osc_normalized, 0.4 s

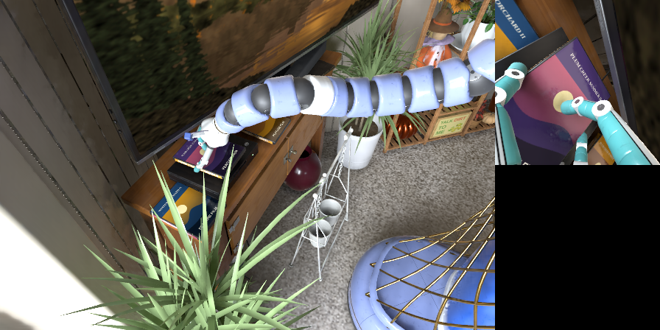R 813 254 109, 64 3 -76, 42 -85 32, 104, tips 0 -79 145, -14 -8 133, -69 50 144. Camera 249 773 811, 41 -54 -73, -84 -54 -7

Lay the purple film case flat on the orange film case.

[-0.070, -0.300, -0.013, 0.022, 0.061, -0.016, -0.27, 0.006, -0.002, 0.004, 0.000, 0.000, 0.000, -0.001, -0.006, 0.006]
